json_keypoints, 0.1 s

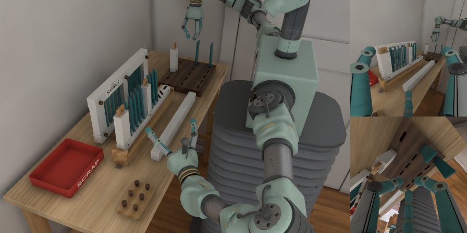R 428 -541 192, 0 15 -99, -100 -3 0, 27, tips 0 -22 146, 19 11 147, -19 11 146. L 321 234 197, 56 -83 6, -74 -46 50, 142, tips 0 82 147, 71 -41 147, -71 -41 147. Base. Camera 124 945 847, 20 -76 -61, -96 -27 2
{"right": {"points": [428.1, -559.2, 310.3, 451.6, -540.3, 191.8, 404.2, -541.5, 191.6], "thumb": [0.0, -21.8, 146.5], "index": [18.7, 11.0, 146.7], "middle": [-18.7, 10.9, 146.4]}, "left": {"points": [253.9, 333.8, 189.7, 260.9, 197.2, 237.2, 380.2, 271.3, 156.3], "thumb": [0.0, 82.0, 146.6], "index": [71.1, -41.0, 146.5], "middle": [-71.1, -41.0, 146.5]}, "base": [0.0, 0.0, 0.000]}

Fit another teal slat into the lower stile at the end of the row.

{"right": {"points": [411.9, -624.1, 297.4, 438.0, -608.7, 178.9, 390.0, -604.7, 178.6], "thumb": [0.0, -21.9, 146.5], "index": [18.8, 11.1, 146.7], "middle": [-19.4, 10.9, 146.4]}, "left": {"points": [253.9, 333.7, 189.8, 260.9, 197.0, 237.3, 380.1, 271.2, 156.3]}, "base": [0.0, 0.1, 0.000]}
